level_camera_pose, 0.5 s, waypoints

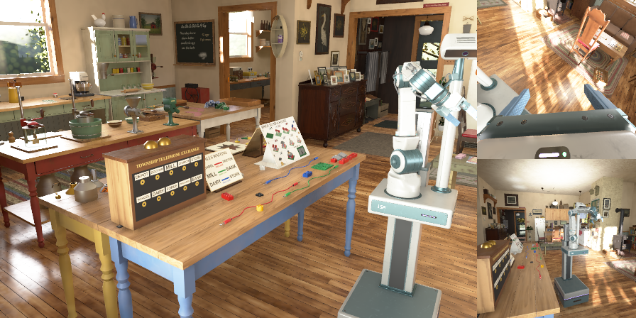R 827 263 1403, 77 63 -7, 14 -28 -95, 110. Base. Camera 746, 0 27 96, 100 1 0
R707566601577563493514472405110 B500500500

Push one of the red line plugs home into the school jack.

R706566601 B536499450
